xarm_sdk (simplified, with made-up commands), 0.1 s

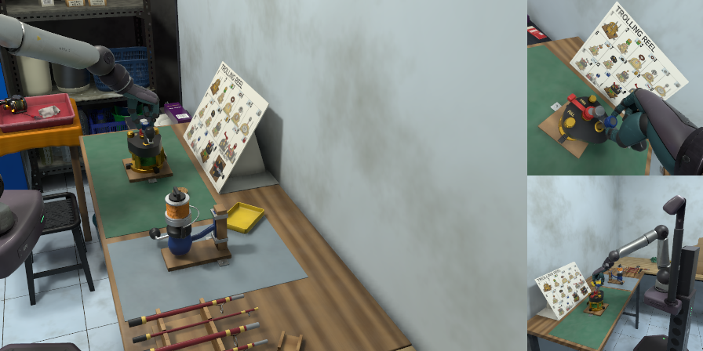R 380 392 174, 0 0 -100, 88 48 0, 12, tips 15 27 124, 16 65 126, 6 45 69, -10 42 62, -21 40 56. Base. Camera 640 -1053 794, 5 88 -48, 100 -5 3
arm.set_servo_cartesian([380.0, 392.5, 173.5, 179.9, 0.0, 118.7])
arm.set_gripper_position(111)
arm.move_thumb(14.7, 27.4, 124.5)
arm.move_index(15.5, 64.7, 126.4)
arm.move_middle(6.5, 45.0, 69.4)
arm.move_ring(-9.8, 41.6, 62.3)
arm.move_little(-21.2, 40.1, 56.4)
base.move(0.0, 0.0, 0.0)

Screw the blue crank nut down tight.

arm.set_servo_cartesian([379.3, 393.4, 173.5, 180.0, 0.1, 118.6])
arm.set_gripper_position(147)
arm.move_thumb(15.9, 24.6, 124.5)
arm.move_index(15.0, 67.1, 125.9)
arm.move_middle(6.5, 44.9, 68.6)
arm.move_ring(-9.9, 41.6, 61.9)
arm.move_little(-21.2, 40.2, 56.0)
base.move(-0.1, 0.1, 0.0)
